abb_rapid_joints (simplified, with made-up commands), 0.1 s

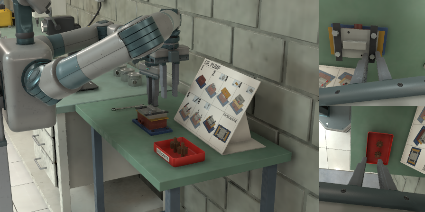R joints 138 53 -120 118 -62 87 147, 480 -302 243, 0 0 -100, 100 0 0, 30. L joints 96 25 -92 103 95 -89 -88, 576 64 93, 0 0 -100, -25 97 0, 21. Torso joints 641. Camera -249 -1834 756, 39 87 -31, 91 -41 0
T_ROB_R: MoveAbsJ [138.3,53.3,-120.5,118.4,-61.8,86.8,146.6], v10, fine, tool0;
T_ROB_R: g_MoveTo 29.9;
T_ROB_L: MoveAbsJ [96.1,24.6,-91.6,102.6,95.4,-89.5,-87.7], v10, fine, tool0;
T_ROB_L: g_MoveTo 21.0;
Set_torso [641.4];

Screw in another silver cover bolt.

T_ROB_L: MoveAbsJ [97.1,24.4,-93.0,102.6,96.1,-88.5,-51.5], v60, fine, tool0;
